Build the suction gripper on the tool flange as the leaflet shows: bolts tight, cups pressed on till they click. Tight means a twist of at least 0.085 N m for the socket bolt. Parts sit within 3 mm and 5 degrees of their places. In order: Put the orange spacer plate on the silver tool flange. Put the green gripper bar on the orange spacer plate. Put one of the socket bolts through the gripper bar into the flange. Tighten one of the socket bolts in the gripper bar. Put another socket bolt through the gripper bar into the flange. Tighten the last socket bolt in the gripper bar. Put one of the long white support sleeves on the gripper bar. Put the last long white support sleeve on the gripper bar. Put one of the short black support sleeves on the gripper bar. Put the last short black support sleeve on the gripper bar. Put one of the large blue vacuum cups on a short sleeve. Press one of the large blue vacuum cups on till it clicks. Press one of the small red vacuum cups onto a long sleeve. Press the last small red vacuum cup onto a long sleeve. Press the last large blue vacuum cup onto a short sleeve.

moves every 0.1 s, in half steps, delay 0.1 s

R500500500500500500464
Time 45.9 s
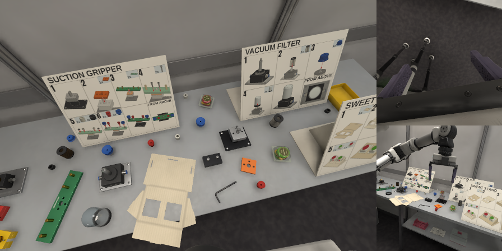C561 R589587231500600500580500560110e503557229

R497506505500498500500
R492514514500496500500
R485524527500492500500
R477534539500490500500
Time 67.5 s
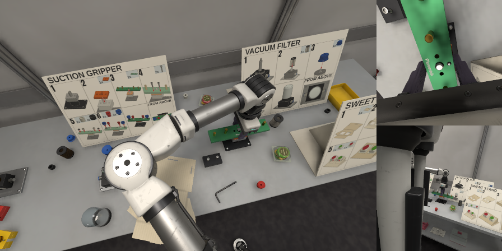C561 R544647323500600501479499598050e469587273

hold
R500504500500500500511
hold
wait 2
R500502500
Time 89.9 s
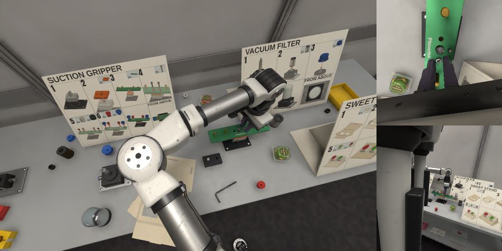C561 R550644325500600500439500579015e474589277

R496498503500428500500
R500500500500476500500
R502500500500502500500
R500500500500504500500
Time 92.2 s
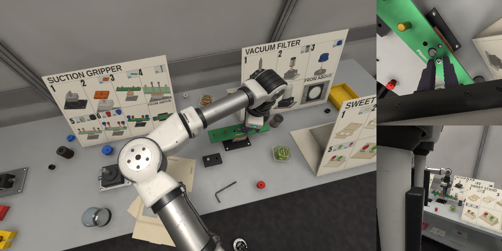C561 R550644324499600500500500600015e474590277

R499500504502376500500
R497500507500376500500e500490498
R497500505500384500485
R496500503500428500500
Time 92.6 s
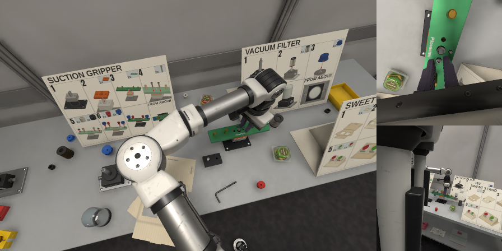C561 R550644325500600500424500565015e474588276

R498498500500484500500
R502500498500550500500
R504500497500596500500
R503500495500620500500
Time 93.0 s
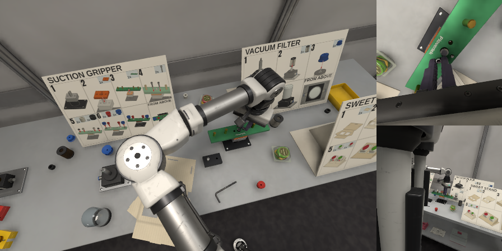C561 R550644325500600500425500566009e474588277

R503500495500624500500
R501500494498624500500e498522502
R501500494498624500500
R499500494498624500500
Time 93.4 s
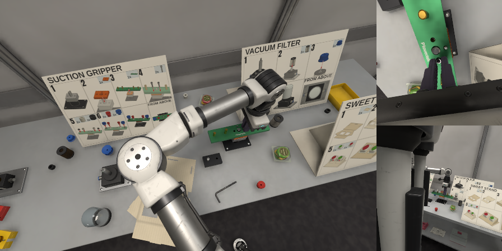C561 R550644324500600501492499600009e473591277

R499500494498616500510
R499500496498572500506
R500500498498516500500
R500500500500450500500
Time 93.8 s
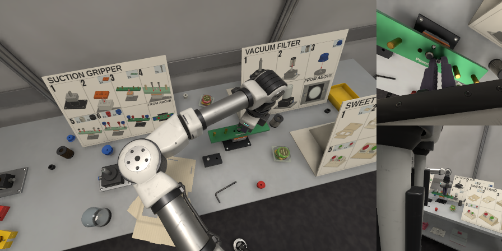C561 R550644324499600501562500579009e473593277

R501500504500402500500
R501500506500380500500
R501500506500376500500
R499498504502376500500e502490500
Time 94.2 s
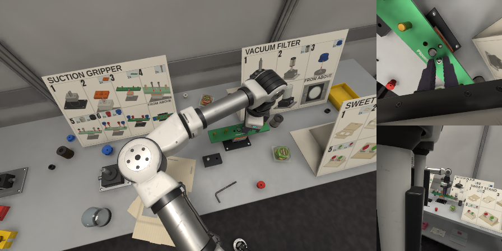C561 R550644324499600500500500600015e474590277

R499498504502376500500
R497500505500376500500
R497500505500386500485
R498500502500430500500
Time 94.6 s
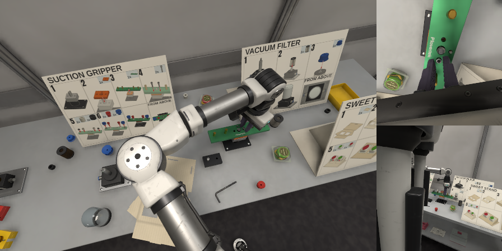C561 R550644325500600500424500564015e474588276

R500500500500484500500
R502500500500548500500
R504500497500596500500
R503500495500620500500
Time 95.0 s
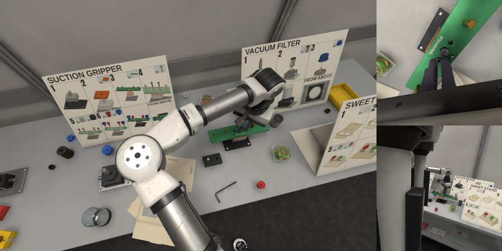C561 R550644325500600500419500559009e474587276

R503500495500624500500e498522502
R501500494500624500500
R501500494498624500500
R499500494498624500500
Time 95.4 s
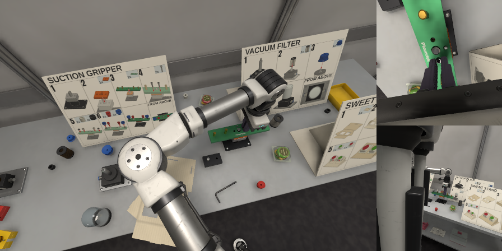C561 R550644324500600501503499600009e473591277

R499500494498616500510
R499500496498570498506
R500500498498514498500
R500500500500450500500
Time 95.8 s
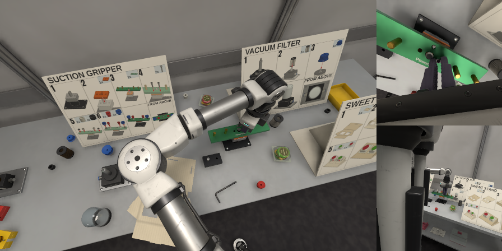C561 R550644323500600500562500579017e473592276

R501500504500404502500
R501500506500382500500
R501500506500376500500e502496502
R499500504500376500500
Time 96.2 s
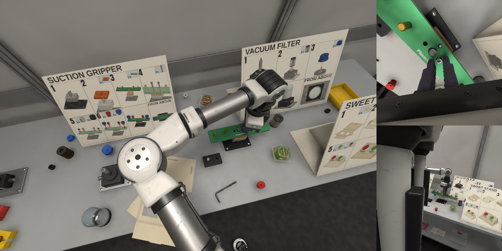C561 R550644324499600500512500599015e473590277

R499500504500376500500
R497500505502376500500
R497500505502384500485
R496500503500428500500
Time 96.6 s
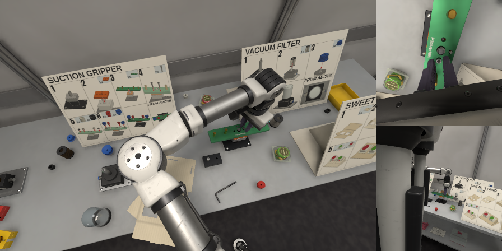C561 R550644325500600500424500565015e473588276

R500500500500484500500
R502500498500550500500
R504500497500596500500
R503500495500620500500
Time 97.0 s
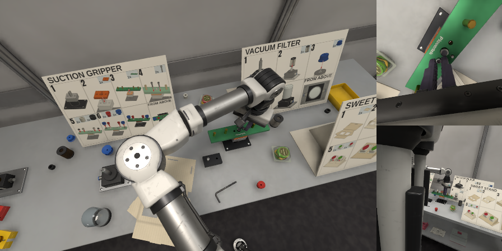C561 R550644325500600500419500559009e473588276

R503500495500624500500e500516502
R501500494498624500500
R501500494498624500500
R499500494498624500500
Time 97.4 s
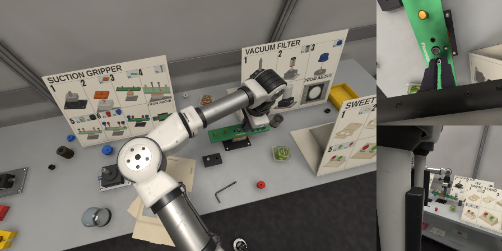C561 R550644324500600501503499600009e473591277

R499500494498614500510
R499498496498570500506
R500498498498524500500
hold
